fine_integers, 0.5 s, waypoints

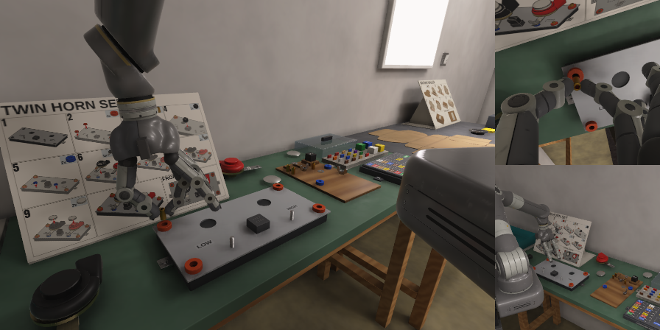R 336 499 77, 2 -8 -100, 20 -98 9, 7, tips 0 -17 175, 30 95 176, 0 13 178, -30 98 175. Camera -110 383 327, 93 -10 -36, -11 -99 0
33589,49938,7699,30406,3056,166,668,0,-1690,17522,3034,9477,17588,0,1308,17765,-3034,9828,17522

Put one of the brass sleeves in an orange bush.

33512,49901,6913,30412,3058,164,0,0,-1118,17306,3034,9441,17604,0,289,17319,-3034,9843,17524
